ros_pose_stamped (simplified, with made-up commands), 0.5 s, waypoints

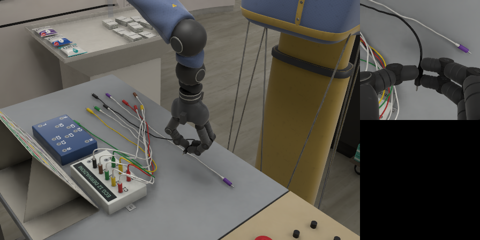R 613 -8 110, -9 -2 -100, -26 97 0, 2, tips 0 -14 159, 15 10 160, -15 12 160. Base. Camera 1382 607 836, -64 -55 -54, -67 75 3
pose: {position: {x: 0.6131, y: -0.0084, z: 0.1104}, orientation: {x: 0.130, y: -0.990, z: 0.007, w: 0.045}}
gripper: {position: 0.0022}
thumb: {thumb_x: 0.0000, thumb_y: -0.0137, thumb_z: 0.1587}
index: {index_x: 0.0152, index_y: 0.0103, index_z: 0.1599}
middle: {middle_x: -0.0152, middle_y: 0.0117, middle_z: 0.1599}
base: {forward: 0.0000, left: 0.0000, turn_left: 0.000}

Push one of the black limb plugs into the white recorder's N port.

pose: {position: {x: 0.6524, y: -0.0496, z: 0.1369}, orientation: {x: -0.244, y: -0.963, z: -0.026, w: 0.108}}
gripper: {position: 0.0000}
thumb: {thumb_x: 0.0000, thumb_y: -0.0061, thumb_z: 0.1543}
index: {index_x: 0.0152, index_y: 0.0051, index_z: 0.1569}
middle: {middle_x: -0.0152, middle_y: 0.0050, middle_z: 0.1568}
base: {forward: 0.0000, left: 0.0001, turn_left: 0.000}
